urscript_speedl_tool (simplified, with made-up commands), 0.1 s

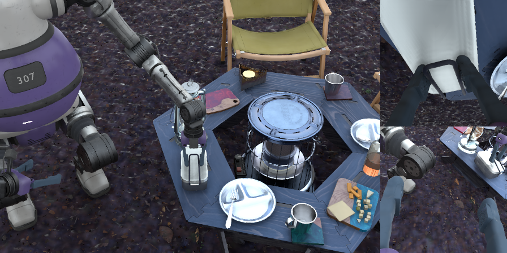R -458 1002 910, 45 46 76, 86 2 -52, 100. L -3 1195 1130, 1 98 -20, 100 0 1, 35. Camera 1280, -1 67 74, 100 1 0

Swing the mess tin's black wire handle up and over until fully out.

right: speedl(in_tool([0.000, 0.000, 0.000, 0.00, 0.00, 0.00]), a=5)
right: rq_move(0)
left: speedl(in_tool([-0.086, -0.005, -0.078, -0.03, -0.24, 0.01]), a=5)
left: rq_move(166)
